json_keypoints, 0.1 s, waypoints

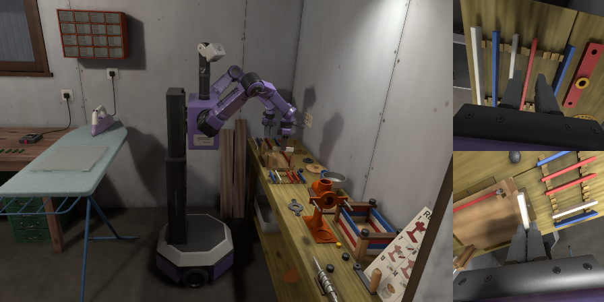R 499 -124 149, -1 0 -100, -19 -98 0, 6. L 517 329 71, -1 0 -100, 100 0 -1, 24. Base. Camera 11 -1675 760, 10 92 -38, 100 -9 4
{"right": {"points": [499.9, -124.1, 268.8, 501.6, -111.3, 148.7, 496.7, -137.1, 148.8]}, "left": {"points": [517.8, 329.1, 191.1, 539.1, 328.5, 70.9, 494.8, 328.7, 71.3]}, "base": [0.0, 0.0, 0.000]}

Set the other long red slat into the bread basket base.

{"right": {"points": [501.4, -102.8, 268.6, 501.6, -92.3, 148.7, 501.2, -112.3, 148.6]}, "left": {"points": [516.8, 328.3, 187.4, 539.2, 328.7, 67.5, 494.8, 328.5, 67.4]}, "base": [0.0, 0.0, 0.001]}
